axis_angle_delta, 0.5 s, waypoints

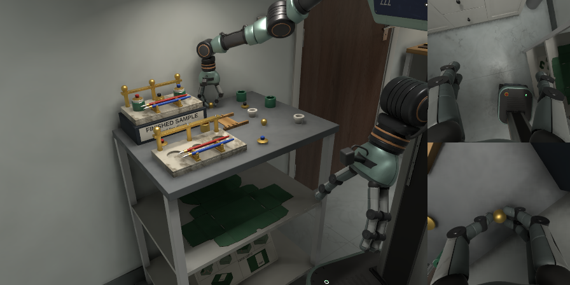R 423 -666 22, 0 0 -100, 88 -48 0, 15, tips 0 -17 145, 12 15 146, -12 15 147. L 431 240 112, 42 0 -91, 0 -100 0, 126, tips 0 75 145, 12 -74 147, -12 -74 147. Base. Camera 782 636 534, -24 -85 -46, -95 30 -6

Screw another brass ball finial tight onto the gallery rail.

right position: 0.1 0.3 1.4; rotation: 0.03 0.04 1.00 1.8; gripper: 0.0; thumb: 0.0 1.0 -0.4; index: 0.0 -0.7 -0.3; middle: 0.0 -0.8 -0.3
left position: 0.0 0.0 0.0; rotation: -0.99 0.15 -0.01 0.1
base: 0.0 0.0 0.0
